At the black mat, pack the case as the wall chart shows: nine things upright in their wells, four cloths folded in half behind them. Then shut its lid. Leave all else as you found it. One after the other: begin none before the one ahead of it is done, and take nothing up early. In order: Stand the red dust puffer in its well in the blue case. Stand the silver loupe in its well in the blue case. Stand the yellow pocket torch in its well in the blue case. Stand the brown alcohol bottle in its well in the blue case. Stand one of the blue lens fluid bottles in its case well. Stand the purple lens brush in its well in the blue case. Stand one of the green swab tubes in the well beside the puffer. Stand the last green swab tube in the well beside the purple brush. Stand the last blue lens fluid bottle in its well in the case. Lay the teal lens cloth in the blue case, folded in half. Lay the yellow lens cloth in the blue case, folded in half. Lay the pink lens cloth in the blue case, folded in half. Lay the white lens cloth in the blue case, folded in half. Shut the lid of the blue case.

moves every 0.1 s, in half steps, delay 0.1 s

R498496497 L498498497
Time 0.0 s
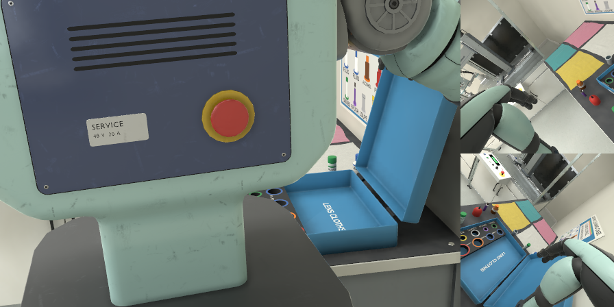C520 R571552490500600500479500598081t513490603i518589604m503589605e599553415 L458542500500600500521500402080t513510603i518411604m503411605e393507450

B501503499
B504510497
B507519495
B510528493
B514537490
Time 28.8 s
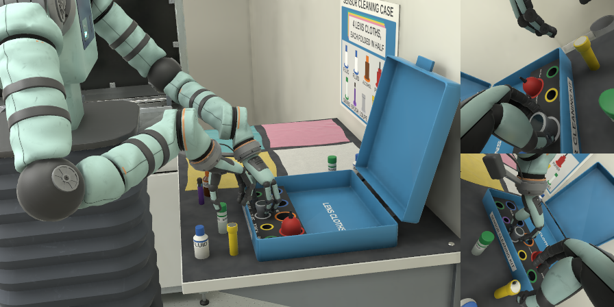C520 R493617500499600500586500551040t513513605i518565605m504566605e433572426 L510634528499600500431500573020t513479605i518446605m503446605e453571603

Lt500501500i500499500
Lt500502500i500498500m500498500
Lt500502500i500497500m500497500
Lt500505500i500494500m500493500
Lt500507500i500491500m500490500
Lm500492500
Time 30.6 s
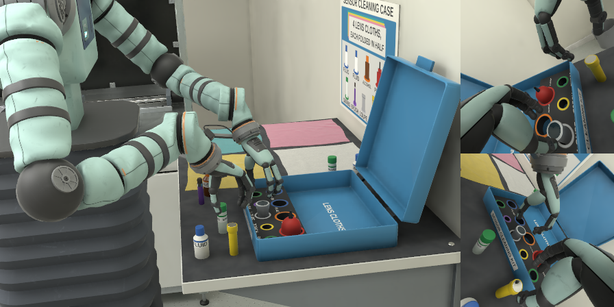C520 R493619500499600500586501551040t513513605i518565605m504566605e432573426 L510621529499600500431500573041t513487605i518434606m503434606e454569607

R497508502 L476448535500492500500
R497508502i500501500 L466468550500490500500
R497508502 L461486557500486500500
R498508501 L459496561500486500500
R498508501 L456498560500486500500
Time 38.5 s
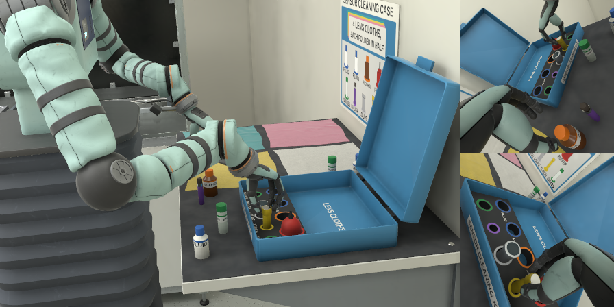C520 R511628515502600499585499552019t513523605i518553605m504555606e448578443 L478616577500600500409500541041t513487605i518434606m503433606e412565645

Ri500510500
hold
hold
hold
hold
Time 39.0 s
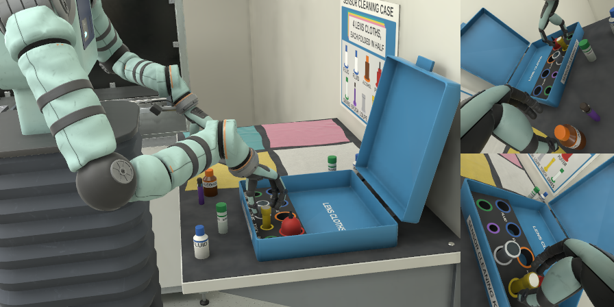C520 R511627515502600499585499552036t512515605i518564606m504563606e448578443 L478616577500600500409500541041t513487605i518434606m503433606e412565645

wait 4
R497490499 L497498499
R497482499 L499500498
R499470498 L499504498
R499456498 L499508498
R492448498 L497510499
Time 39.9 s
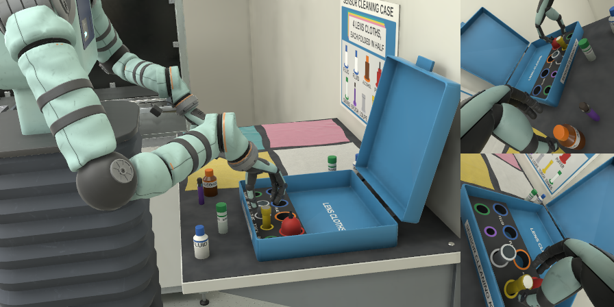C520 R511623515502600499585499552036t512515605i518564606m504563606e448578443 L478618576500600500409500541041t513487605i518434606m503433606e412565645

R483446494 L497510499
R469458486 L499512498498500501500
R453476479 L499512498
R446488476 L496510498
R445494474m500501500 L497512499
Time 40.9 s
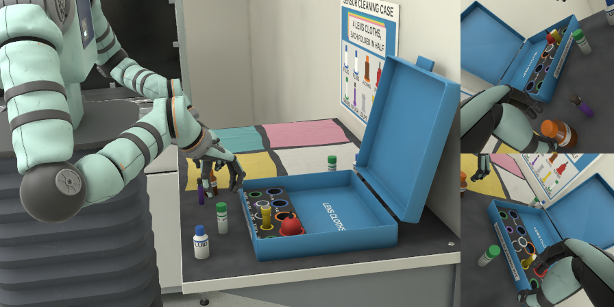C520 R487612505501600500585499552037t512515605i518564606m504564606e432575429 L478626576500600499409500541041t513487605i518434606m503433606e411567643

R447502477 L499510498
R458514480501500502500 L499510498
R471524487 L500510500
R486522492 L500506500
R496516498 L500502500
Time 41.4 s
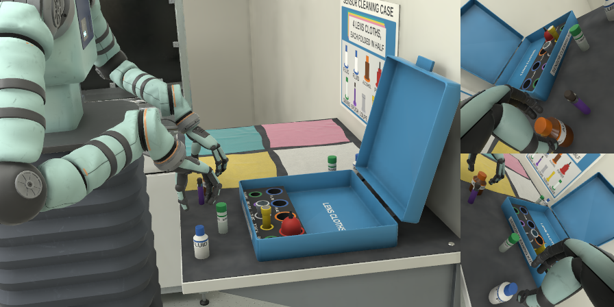C520 R476616500501600500585499552038t512514605i518564606m504564605e420572423 L478629576500600499409500541041t513487605i518434606m503433606e411569642

hold
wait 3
R500498500
hold
R503498501
hold
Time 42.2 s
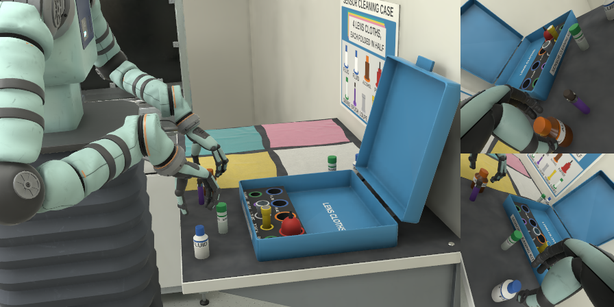C520 R476618500500600500585500552038t512514605i518564606m504564605e419572423 L478629576500600499409500541041t513487605i518434606m503433606e411569641

hold
hold
Lt500494500i500506500m501506500
hold
Lt500494500i500506500m500506500
Lt500493500i500507500m500506500
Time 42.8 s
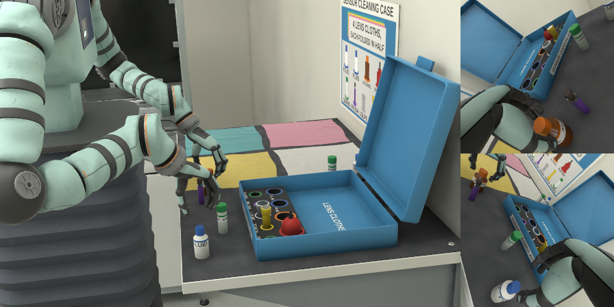C520 R476618500500600500585500552038t512514605i518564606m504564605e420572423 L478629576500600499409500541034t513484605i518438606m504437606e411569641

Li500507500m500506500
Lt500494500i500507500m500506500
Lt500494499i500507499m500506499
Lt500493499i500507499m500506499
Lt500498499i499502499m500505499
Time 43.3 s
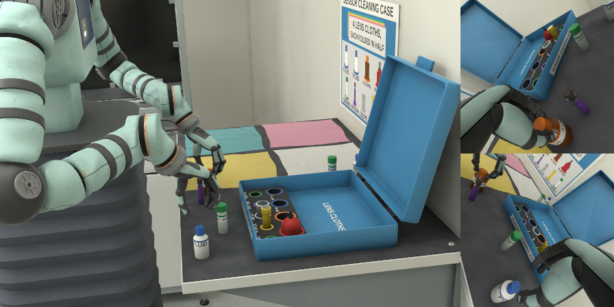C520 R476618500500600500585500552038t512514605i518564606m504564605e420572423 L478629576500600499409500541018t513477605i518447606m504445605e411569641

Lt500495499i499503499m500501500
Lt501489497i499506498m500501499
Lt501483495i500509497m500502498
Li500510497m500504498
hold
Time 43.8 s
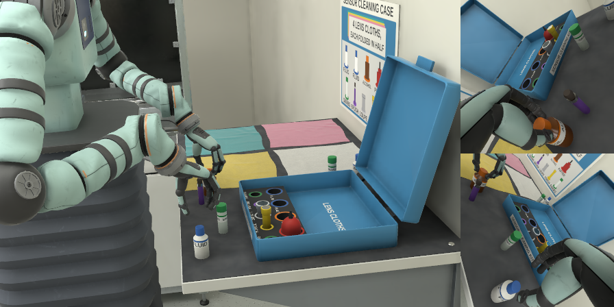C520 R476618500500600500585500552038t512514605i518564606m504564605e420572423 L478629576500600499409500541015t513475605i518448605m503446605e411569641

hold
Lt502486496
hold
hold
L501498502
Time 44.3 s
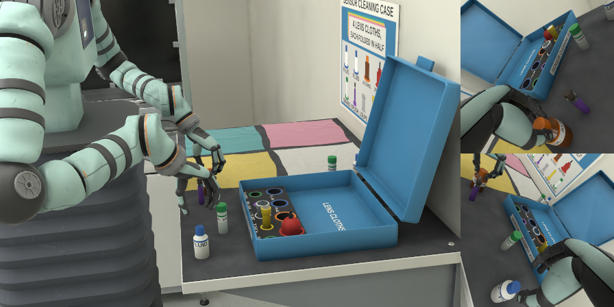C520 R476618500500600500585500552038t512514605i518564606m504564605e420572423 L478629576500600499409500541014t512475605i519448606m503446605e411569641

hold
hold
hold
L500488500
L499476498
L499458498
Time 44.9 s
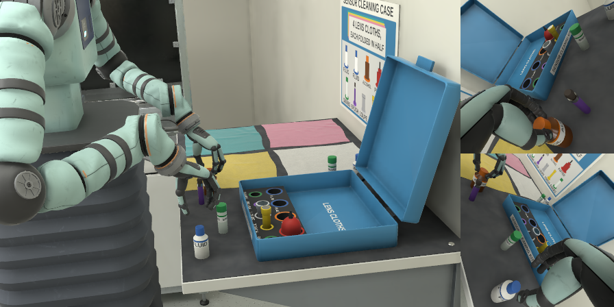C520 R476618500500600500585500552038t512514605i518564606m504564605e420572423 L478629576500600499409500541014t512475605i519448606m503446605e411569642

L502442499
L504430495
L509428488
L528448468500502500500
L544476449501504502500
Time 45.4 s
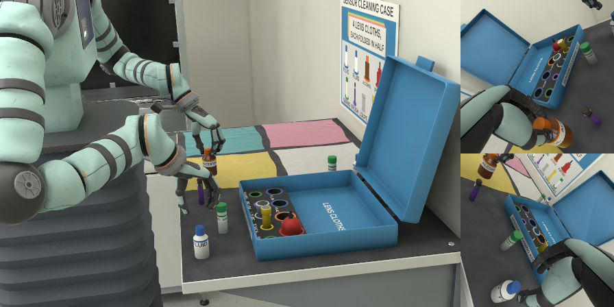C520 R476618500500600500585500552038t512514605i518564606m504564605e420572423 L479613575500600499409500541014t512475605i519449605m503446605e414565644

L553492439501506502500
L555496436500506500500
L553496437499504498500
L552496438499504498500e564510447
L552496438499506498500
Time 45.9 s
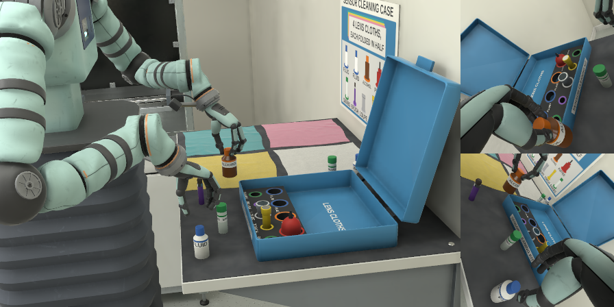C520 R477618500500600500585500552038t512514605i518564606m504564605e420572423 L493611559499600500410500545014t512475605i519449605m503446605e431572631

L553496439
L553496439500504500500
L552496438502506499500
L552496438499506498500
L553496439499504498500
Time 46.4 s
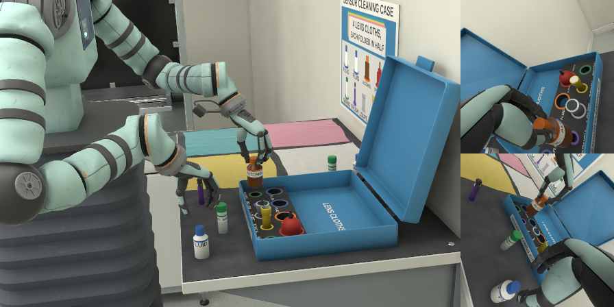C520 R477618500500600500585500552038t512514605i518564606m504564605e420572423 L508611541499600501413499549014t512475605i519449605m503446605e448571615

L551498440499504498500
L547504442499504498500
L532524460499504498500
L517540481
L504536495
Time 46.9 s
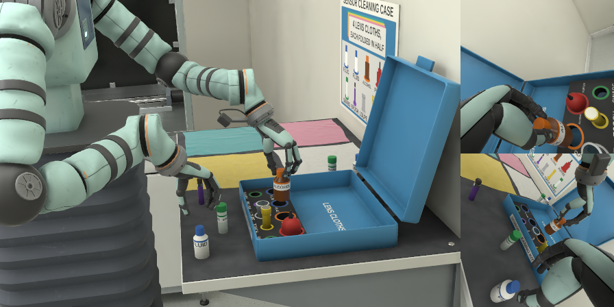C520 R477618499500600500585500552038t512514605i518564606m504564605e420572423 L521614526499600501415499553014t512474605i519449605m503446605e459567598

L498524504
L498510504t502488496i498508497
Lt502490498i498507498
hold
Lt502490497
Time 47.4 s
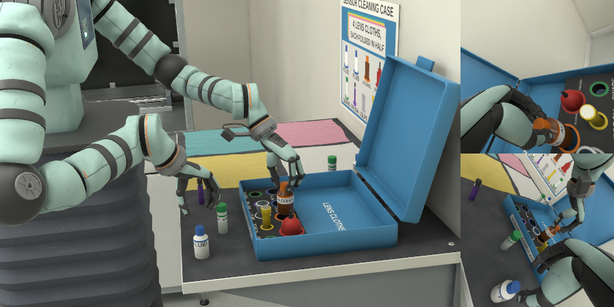C520 R477618500500600500585500552038t512514605i518564606m504564605e420572423 L522620525500600500415500553014t513475605i518449605m503446605e458568596

Li500507498m501503499
hold
R497496502 L496496505
hold
hold
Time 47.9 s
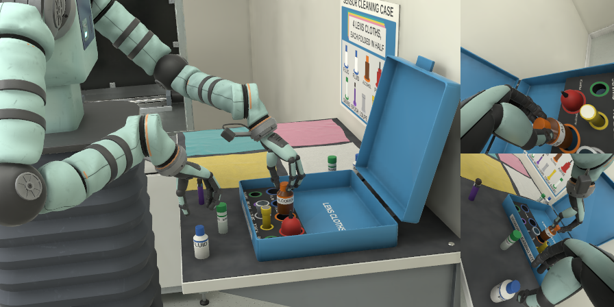C520 R477618500500600500585500552038t512514605i518564606m504564605e420572423 L522620525500600500415500553014t513475605i518449606m504447605e458568596

hold
L498498501
L498502501
L497508502496500500500
L497510502t500490497
L498512501
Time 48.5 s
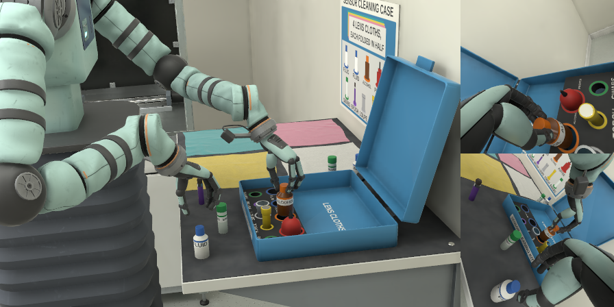C520 R477618499500600500585500552038t512514605i518564606m504564605e420572423 L522621525500600499415500553014t513475605i518449606m504447605e458569596

L498512501
L498512504
L498512504
L498512501
L498512501
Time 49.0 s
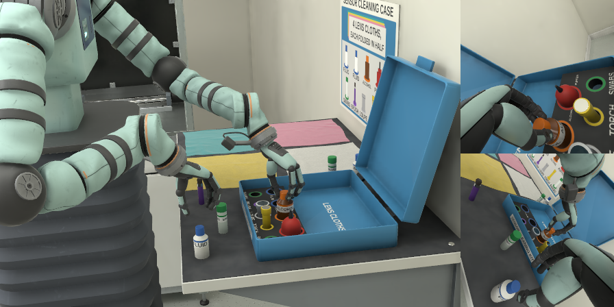C520 R477618500500600500585500552038t512514605i518564606m504564605e420572423 L522625525500600498415501553015t513475604i518449606m504446605e457569595

L497508502
L497504502
hold
hold
hold
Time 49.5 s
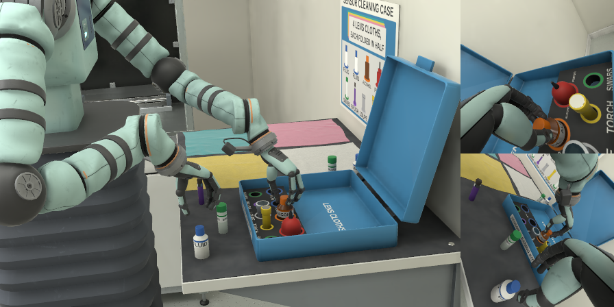C520 R477618500500600500585500552038t512514605i518564606m504564605e420572423 L522628525500600498415500553014t513475604i518449606m504446605e456570595

Lt500495499i500503499m500502499
Lt501500500i500501500m500501500
L498496501t500501500i500499500m500499500
Lt500501500i500498500m500498500
Lt500502500i500497500m500497500
Lt500503500i500497500m500497500
Lt500508500i500490500m500492500
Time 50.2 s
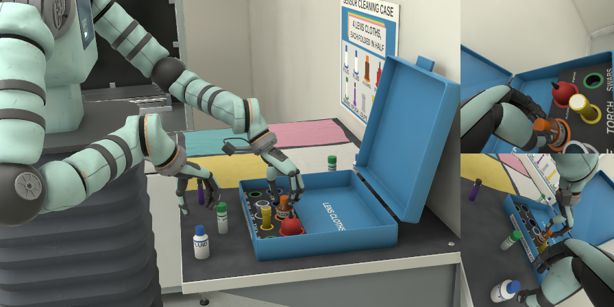C520 R477618500500600500585500552038t512514605i518564606m504564605e420572423 L522628525500600498415501553019t513477605i518447606m504444605e457570594

Lt500508500i500490500
Lt500505500
hold
hold
hold
hold
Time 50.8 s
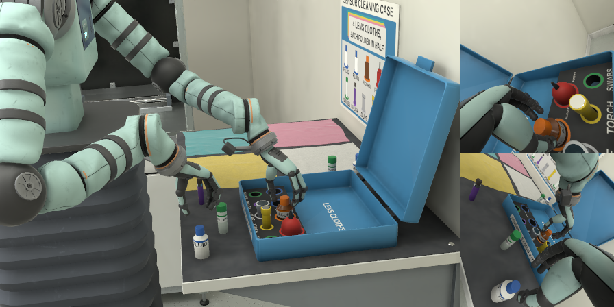C520 R477618500500600500585500552038t512514605i518564606m504564605e420572423 L522628525500600498415501553036t513485605i518436606m504436605e457570594

hold
R498498501 L498488501
R497500502 L498478501
R497502502 L497462502e508490514
R497506502 L495446503498500501500
R498508504 L483440515
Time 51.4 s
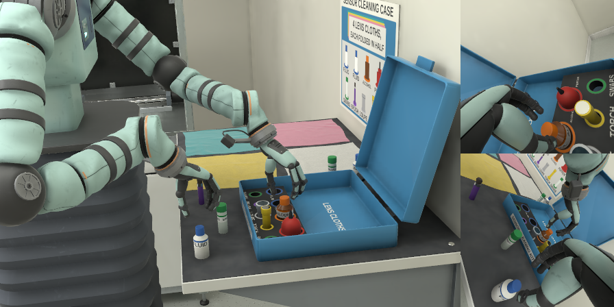C520 R476619499500600500585500552038t512514605i518564606m504564605e419572423 L522622525500600498415501553036t513485605i518436606m504436605e457569596

R498508504 L468442525500502500500
R497508502 L452462537500504500500
R497508502500502500500 L438484545500504500500
R497508502 L436496549501504502500
R497508502 L434498550501506502500
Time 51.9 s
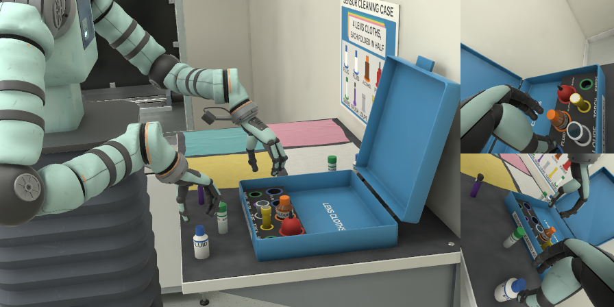C520 R476622500500600500586500551038t512514605i518564606m504564605e419573424 L510612534500600498416501555036t513485605i518436606m504436605e452570608

R498508501 L434498550
R498508501 L435498547501504502500
R498508501 L435500547503506501500
R498510501 L436500549
R498510501 L436498549501504502500
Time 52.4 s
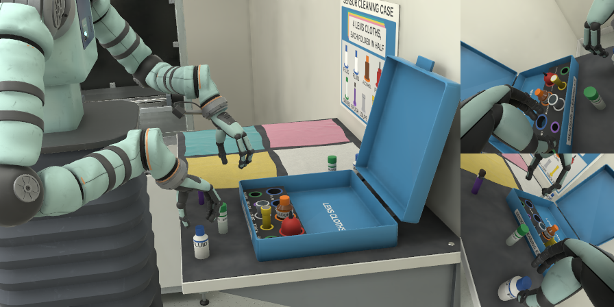C520 R476625500500600500586500551038t512514605i518564606m504564605e418573425 L493612547500600499419501559036t513485605i518436606m504436605e439572624

R498508501 L436498549501506502500
R498508501 L435500547500506500500
R498508501 L437502546500504500500
R500508500 L449512539501504502500
R499506498 L462522529
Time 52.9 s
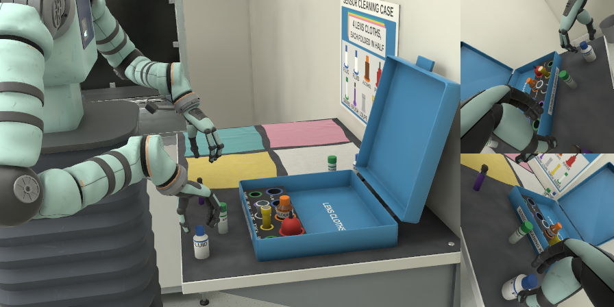C520 R476628500500600500586500551038t512514605i518564606m504564605e418574425 L476613560500600499421501562036t513485605i518436606m504436605e424569638

R499504498e508498498 L479524515
R500502500e508498498 L493520504
Re503500501
hold
L500498500
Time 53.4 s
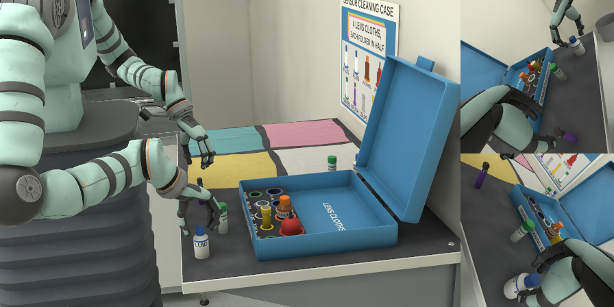C520 R476630500500600500586500551038t512514605i518564606m504564605e419573425 L472618563500600499422500562036t513485605i518436606m504436605e418568642

hold
hold
hold
L502498499
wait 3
Rt500506500i500494500m500495500
hold
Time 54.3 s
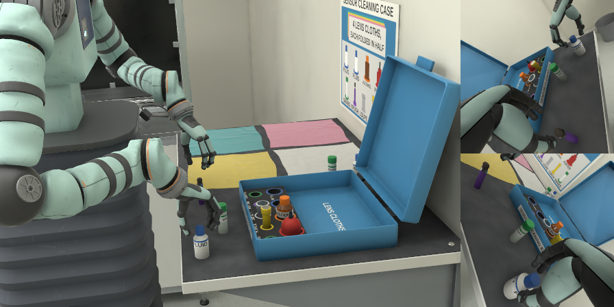C520 R476630500500600500586500551038t512514605i518564606m504564605e419573425 L473618563500600499422500562036t513485605i518436606m504436605e418568641

Rt500506500i500494500m500495500
Rt500506500i500494500m500495500
Rt500506500i500494500m500495500
Rt500506500i500494500m500495500
Rt500506500i500494500m500495500
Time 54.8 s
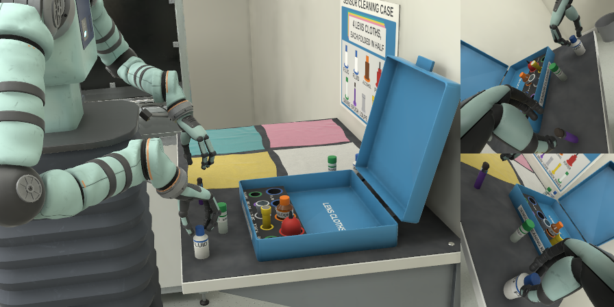C520 R476630500500600500586500551021t513522605i518556606m504557605e419573425 L473618563500600499422500562036t513485605i518436606m504436605e418568641

Rt500506499i500494499m500495500
Rt500506499i500494499m500495500
Rt500503499i500498499m500499500
Rt501508498i500496499m500499499
Rt501513496i499493498m500498498
